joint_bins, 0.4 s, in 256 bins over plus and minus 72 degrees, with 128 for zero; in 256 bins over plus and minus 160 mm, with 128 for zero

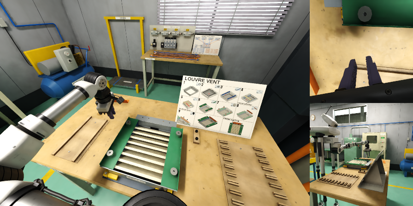R joints -83 97 79 105 83 91 67, 688 232 116, 14 -2 -99, -99 1 -14, 20. Torso joints 547. Base. Head 0 39. Camera 256 0 550, 78 0 -63, 0 -100 0

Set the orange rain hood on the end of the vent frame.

154 127 132 87 135 120 150 47 128 128 128 128 128 128
